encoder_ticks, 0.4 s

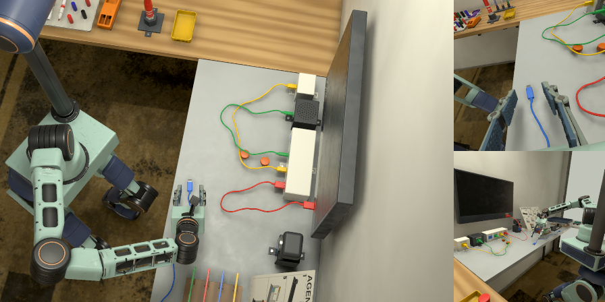R joints 52 74 71 107 -24 64 81, 387 155 68, -43 64 -63, 83 56 1, 56. Torso joints 311. Base. Camera 735 -241 1721, -18 32 -93, 83 56 3
2637,2894,2856,3262,1777,2772,2975,56,311,0,0,2048

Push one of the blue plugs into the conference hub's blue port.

2633,2894,2850,3263,1777,2767,2970,56,311,0,0,2048
